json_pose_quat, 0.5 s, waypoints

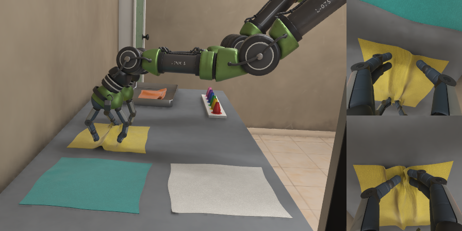R 723 -114 16, -1 0 -100, -100 5 1, 14, tips 0 -16 143, 12 15 145, -12 17 145. L 739 84 40, -2 0 -100, 100 5 -2, 52, tips 0 35 146, 12 -34 147, -12 -34 146. Base. Camera 600 1062 397, -5 -96 -28, -100 4 5
{"right": {"position": [0.723, -0.114, 0.016], "rotation": [0.005, 0.689, -0.725, -0.004], "gripper": 0.014, "thumb": [0.000, -0.016, 0.143], "index": [0.012, 0.015, 0.145], "middle": [-0.012, 0.017, 0.145]}, "left": {"position": [0.739, 0.084, 0.040], "rotation": [0.006, -0.689, -0.725, 0.005], "gripper": 0.052, "thumb": [0.000, 0.035, 0.146], "index": [0.012, -0.034, 0.147], "middle": [-0.012, -0.034, 0.146]}, "base": [0.000, 0.000, 0.000]}

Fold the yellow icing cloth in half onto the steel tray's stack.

{"right": {"position": [0.716, -0.114, 0.015], "rotation": [0.006, 0.688, -0.725, -0.004], "gripper": 0.052, "thumb": [0.000, -0.036, 0.145], "index": [0.012, 0.035, 0.146], "middle": [-0.012, 0.035, 0.147]}, "left": {"position": [0.739, 0.084, 0.039], "thumb": [0.000, 0.036, 0.145]}, "base": [0.000, 0.001, 0.000]}
